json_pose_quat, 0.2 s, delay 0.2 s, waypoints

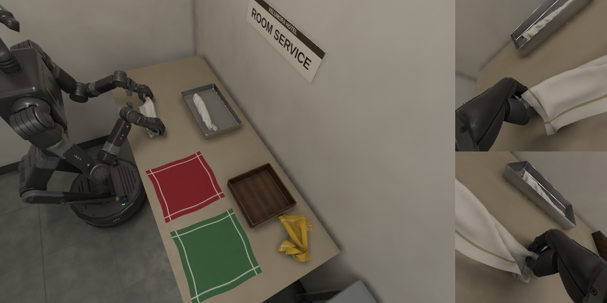R 440 -116 814, 0 0 -100, 100 0 0, 1, tips 16 44 121, 21 60 124, 4 61 124, -13 59 122, -28 61 109. L 457 137 813, 0 0 -100, -100 0 0, 0, tips 15 -43 122, 21 -56 124, 5 -56 124, -13 -55 122, -28 -57 110. Base. Camera 354 -1014 1875, 31 47 -82, 89 -45 8
{"right": {"position": [0.440, -0.116, 0.814], "rotation": [0.000, 0.708, 0.706, 0.001], "gripper": 0.001, "thumb": [0.016, 0.044, 0.121], "index": [0.021, 0.060, 0.124], "middle": [0.004, 0.061, 0.124], "ring": [-0.013, 0.059, 0.122], "little": [-0.028, 0.061, 0.109]}, "left": {"position": [0.457, 0.137, 0.813], "rotation": [0.001, -0.709, 0.705, -0.003], "gripper": 0.000, "thumb": [0.015, -0.043, 0.122], "index": [0.021, -0.056, 0.124], "middle": [0.005, -0.056, 0.124], "ring": [-0.013, -0.055, 0.122], "little": [-0.028, -0.057, 0.110]}, "base": [0.000, 0.000, 0.000]}

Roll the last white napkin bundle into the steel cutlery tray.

{"right": {"position": [0.439, -0.116, 0.812], "rotation": [0.000, 0.706, 0.709, 0.000], "gripper": 0.000, "thumb": [0.019, 0.065, 0.111], "index": [0.020, 0.045, 0.119], "middle": [0.004, 0.054, 0.122], "ring": [-0.013, 0.056, 0.122], "little": [-0.028, 0.060, 0.109]}, "left": {"position": [0.455, 0.137, 0.812], "rotation": [0.000, -0.709, 0.705, -0.002], "thumb": [0.019, -0.066, 0.111], "index": [0.020, -0.042, 0.118], "middle": [0.005, -0.050, 0.121], "ring": [-0.013, -0.054, 0.122], "little": [-0.027, -0.055, 0.110]}}
